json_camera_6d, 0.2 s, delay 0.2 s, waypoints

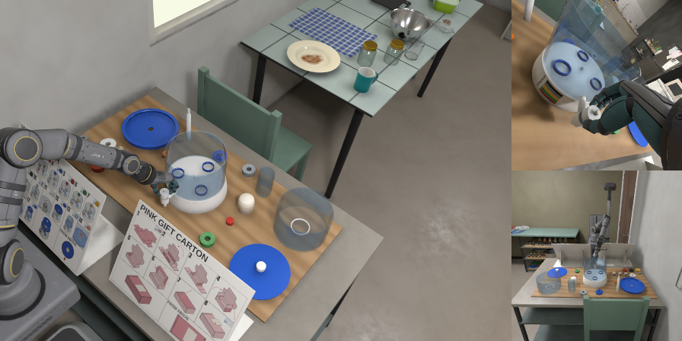R -298 68 1483, -11 65 75, 93 -21 31, 24, tips 12 20 105, 20 56 105, 5 57 105. Base. Camera 1317, 11 -65 -75
{"arm": {"position": [-0.298, 0.068, 1.483], "rotation": [-0.362, -0.729, 0.580, 0.926, -0.211, 0.313], "gripper": 0.024, "thumb": [0.012, 0.020, 0.105], "index": [0.020, 0.056, 0.105], "middle": [0.005, 0.057, 0.105]}, "base": [0.000, 0.000, 0.000]}

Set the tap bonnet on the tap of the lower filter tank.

{"arm": {"position": [-0.300, 0.073, 1.489], "rotation": [-0.367, -0.720, 0.590, 0.925, -0.216, 0.312], "gripper": 0.009, "thumb": [0.014, 0.033, 0.101], "index": [0.019, 0.051, 0.103], "middle": [0.005, 0.050, 0.103]}, "base": [0.000, 0.000, 0.000]}
